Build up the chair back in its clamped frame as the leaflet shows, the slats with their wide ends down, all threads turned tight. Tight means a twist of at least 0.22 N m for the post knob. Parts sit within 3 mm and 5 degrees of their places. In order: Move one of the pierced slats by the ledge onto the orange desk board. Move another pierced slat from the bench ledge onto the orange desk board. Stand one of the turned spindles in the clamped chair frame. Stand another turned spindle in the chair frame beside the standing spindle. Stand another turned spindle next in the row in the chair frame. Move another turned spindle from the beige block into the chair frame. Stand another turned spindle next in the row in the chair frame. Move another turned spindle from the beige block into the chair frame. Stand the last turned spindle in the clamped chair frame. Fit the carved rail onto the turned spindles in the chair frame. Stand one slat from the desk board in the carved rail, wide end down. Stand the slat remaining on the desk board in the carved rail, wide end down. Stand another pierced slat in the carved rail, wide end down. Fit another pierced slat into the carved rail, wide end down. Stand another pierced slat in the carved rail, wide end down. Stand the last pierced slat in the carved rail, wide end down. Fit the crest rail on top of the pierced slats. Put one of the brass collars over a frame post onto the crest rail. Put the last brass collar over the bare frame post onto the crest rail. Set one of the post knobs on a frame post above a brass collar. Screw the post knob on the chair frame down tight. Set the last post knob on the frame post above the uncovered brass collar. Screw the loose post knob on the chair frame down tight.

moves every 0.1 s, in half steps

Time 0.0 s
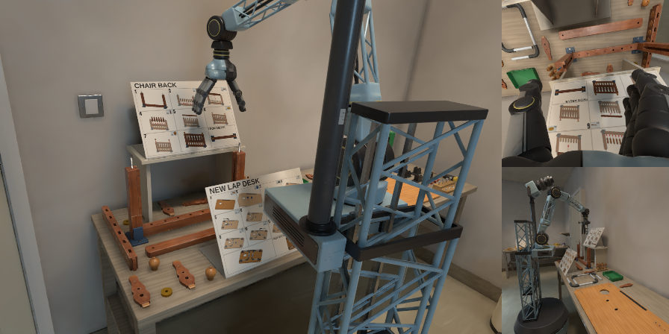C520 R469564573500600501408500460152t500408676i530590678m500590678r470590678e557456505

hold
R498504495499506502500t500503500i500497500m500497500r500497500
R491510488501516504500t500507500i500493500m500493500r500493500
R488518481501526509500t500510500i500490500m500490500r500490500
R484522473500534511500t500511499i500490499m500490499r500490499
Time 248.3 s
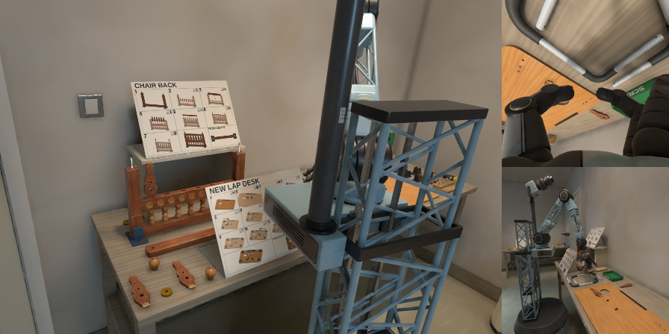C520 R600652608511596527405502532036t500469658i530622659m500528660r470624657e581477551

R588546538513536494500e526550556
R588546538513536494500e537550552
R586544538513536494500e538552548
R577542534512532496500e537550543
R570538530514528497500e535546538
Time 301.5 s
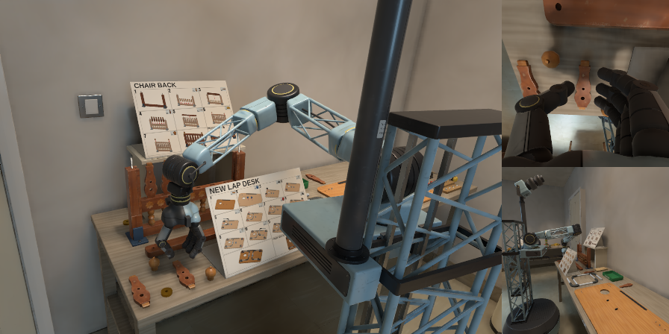C520 R449668483499600500583500556040t500467675i530530678m500531678r470531678e529554556

R503536497
R502520501
hold
R502500501
hold
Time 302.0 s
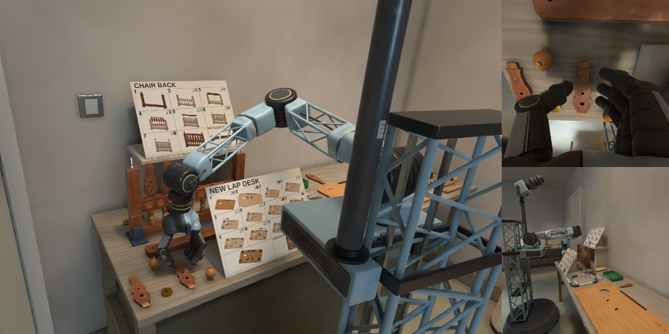C520 R450673483500600500584500555043t500466676i530532678m500532678r470532678e529558557

hold
hold
R500512500
R500526500501500498500
R500528500
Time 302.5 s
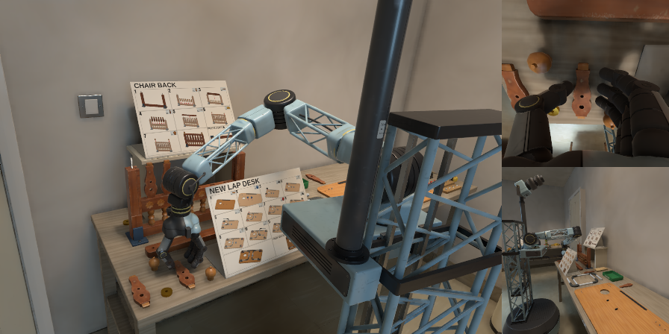C520 R450677483500600500584500555043t500466676i530532678m500532678r470532678e528559557

R500520500
R503510499
hold
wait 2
Rt500502500i500498500m500499500r500499500
Rt500505500i500495500m500495500r500495500
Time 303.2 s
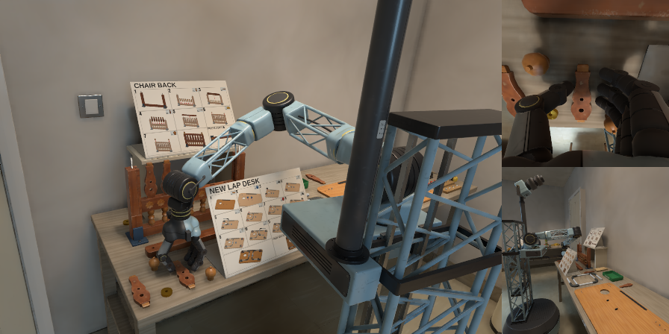C520 R450679482500600500584500555042t500466676i530531678m500532678r470532678e527561556

Rt500508500i500491500m500492500r500492500
Rt500511500i500489500m500489500r500489500
Rt500502500i500499500m500499500r500499500
Rt500505498i500498499m500499499r500498499
R500500500500498500500t500504498i500499499m500500499
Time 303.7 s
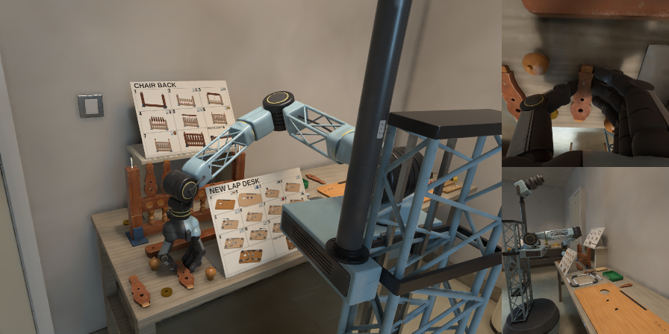C520 R450679482500600500584500555027t500474675i530524678m500525677r470525678e527561556

R494500498500492500500t500506498i500496499m500497499r500496499
R489500494500482500500t500503500i500497500m500498500r500497500
R486500491500476500500
R484500490500474500500e486510493
R486500491500476500500
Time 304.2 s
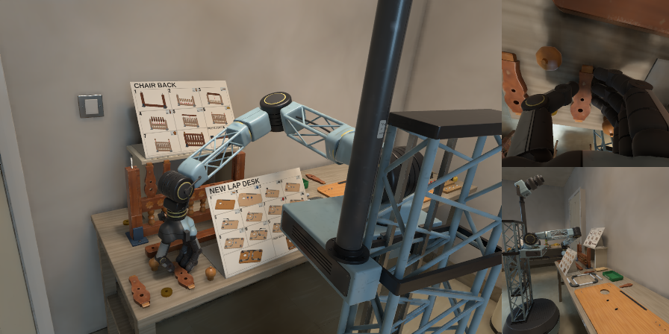C520 R447678481501600500572499570023t500476675i530523678m500523677r470523678e524561555

R490502492500480500500t500503499i500497499m500499500
hold
R498502499499496502500
Rr500497499
hold
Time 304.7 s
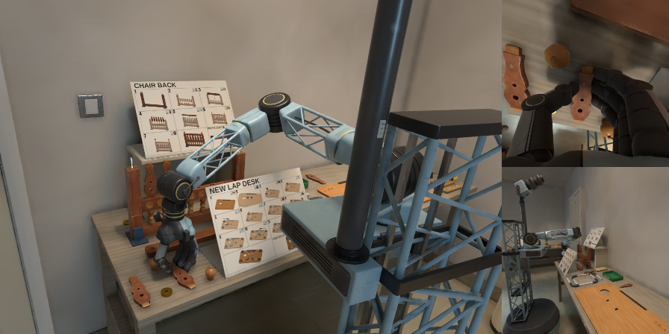C520 R446679480500600500566500575021t500477675i530522678m500522677r470523678e523562554

Rt500502500i500498500r500498500
R500500500500502500500t500501500i500499500r500499500
Rt500499500i500501500r500501500
Rm500501500
R502502501500498500500t500499500i500501500m500502500r500501500
Rt500498500i500502500r500502500
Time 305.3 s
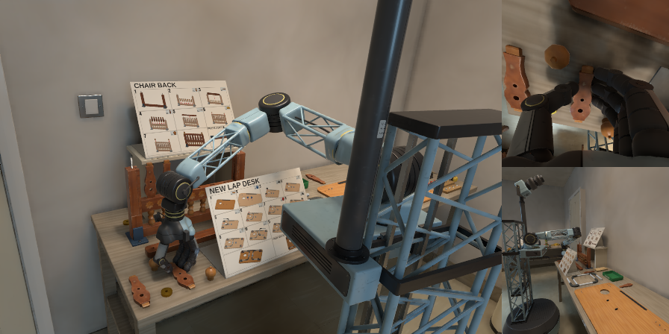C520 R446679480500600500566500575023t500476675i530523678m500522677r470524678e523562554

R500498500t500496500i500504500m500504500r500504500
R501484498500502500500t500491500i500508500m500507500r500507500
R501472498t500490501m500508501r500507500
R504472501500506500500t500493501i500505500
R503482503500510500500i500503500m500504501
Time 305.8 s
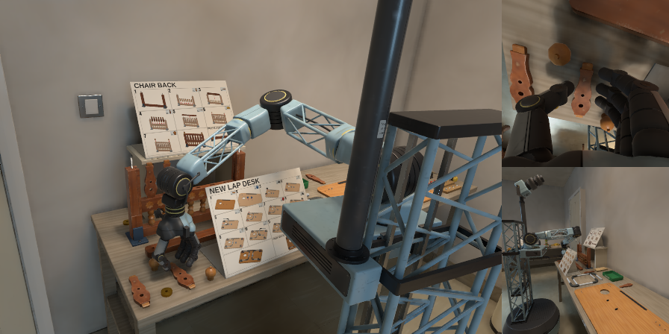C520 R446674480500600500568500573040t500467676i530531678m500530678r470532678e524559554

R503492503500512500500
R506498502500512500500
R504500501500508500500
hold
hold
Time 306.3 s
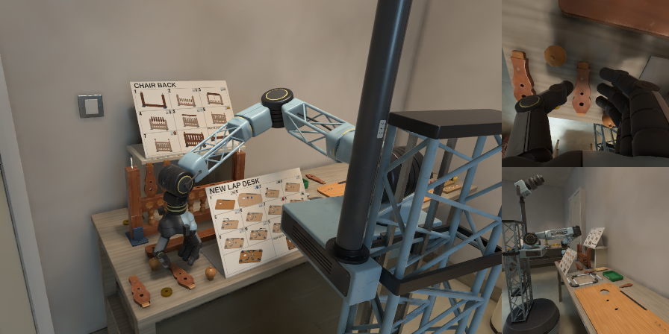C520 R447673480500600500574500568043t500466676i530533678m500532678r470533678e525558555

R502514501
R503526499501502498500
R501526498
R500520500e497518501
R502512501
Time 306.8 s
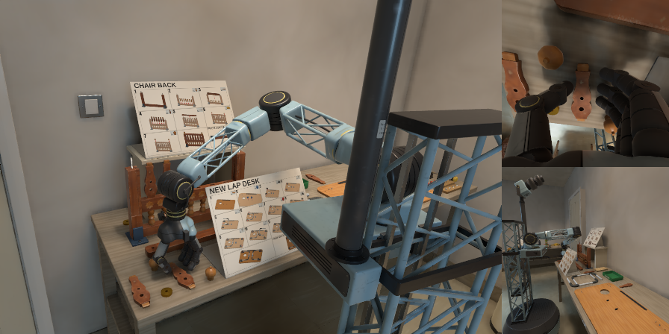C520 R447678480501600500574499567043t500466676i530533678m500532678r470533678e524561554

hold
hold
hold
Rt500502500i500498500m500498500r500499500
Rt500505500i500495500m500495500r500495500
Rt500509500i500491500m500491500r500492500
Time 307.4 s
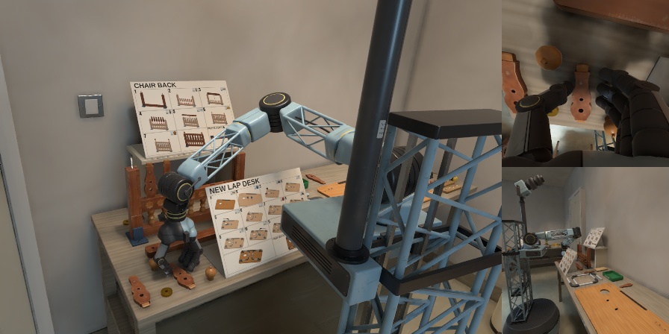C520 R447679480501600500574499567040t500467676i530531678m500531678r470532678e524562555

Rt500511500i500489500m500489500r500489500
Rt500505500i500495500m500495500r500495500
Ri500495500m500495500r500499500
Rt500503499i500499500m500500499r500499500
Rt500506498i500498499m500499499r500497499
